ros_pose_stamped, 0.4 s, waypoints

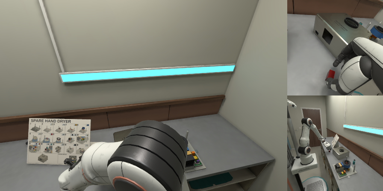R 464 256 60, 19 12 -98, 59 -81 1, 23, tips 21 36 176, 22 99 178, 9 62 105, -14 57 94, -30 56 84. Base. Camera 29 136 776, 86 -21 -47, -24 -97 0
pose: {position: {x: 0.4642, y: 0.2560, z: 0.0595}, orientation: {x: -0.945, y: -0.306, z: -0.107, w: 0.028}}
gripper: {position: 0.0233}
thumb: {thumb_x: 0.0209, thumb_y: 0.0356, thumb_z: 0.1761}
index: {index_x: 0.0217, index_y: 0.0988, index_z: 0.1778}
middle: {middle_x: 0.0091, middle_y: 0.0616, middle_z: 0.1051}
ring: {ring_x: -0.0140, ring_y: 0.0570, ring_z: 0.0940}
little: {little_x: -0.0301, little_y: 0.0559, little_z: 0.0845}
base: {forward: 0.0000, left: 0.0000, turn_left: 0.000}

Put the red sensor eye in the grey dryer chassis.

pose: {position: {x: 0.4660, y: 0.2577, z: 0.0748}, orientation: {x: -0.975, y: -0.201, z: -0.086, w: 0.031}}
gripper: {position: 0.0207}
thumb: {thumb_x: 0.0221, thumb_y: 0.0382, thumb_z: 0.1761}
index: {index_x: 0.0218, index_y: 0.0968, index_z: 0.1778}
middle: {middle_x: 0.0081, middle_y: 0.0616, middle_z: 0.1049}
ring: {ring_x: -0.0140, ring_y: 0.0570, ring_z: 0.0928}
little: {little_x: -0.0301, little_y: 0.0549, little_z: 0.0845}
base: {forward: 0.0002, left: 0.0000, turn_left: 0.000}
